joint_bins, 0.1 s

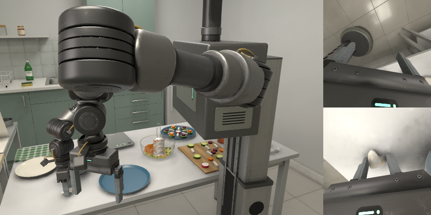R joints 74 12 -120 54 -54 6 -41, 591 -207 15, 0 0 -100, -3 -100 0, 45. L joints 107 31 -114 125 -69 3 62, 432 216 272, 0 0 -100, 87 -49 0, 110. Torso joints 826. Base. Camera 385 783 665, -20 -94 -29, -98 21 -1

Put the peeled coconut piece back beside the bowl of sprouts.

128 128 128 128 128 128 128 83 128 128 128 128 128 128 128 254 128 128 128 128
